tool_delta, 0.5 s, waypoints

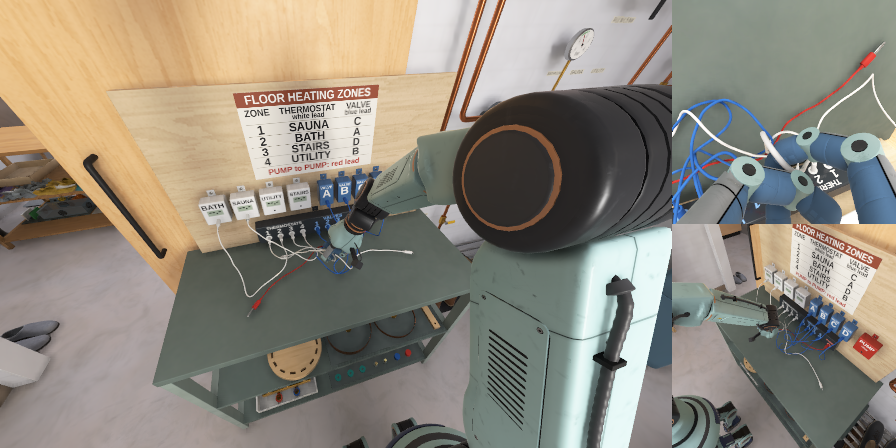R -19 515 435, -42 90 10, -88 -44 21, 11, tips 0 28 100, 5 -3 131, -6 -3 131. Base. Camera 684, 0 66 75, 100 0 0

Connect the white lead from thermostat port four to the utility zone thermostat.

R510521441500507486503t500500500i487498491m512499492 B500500500
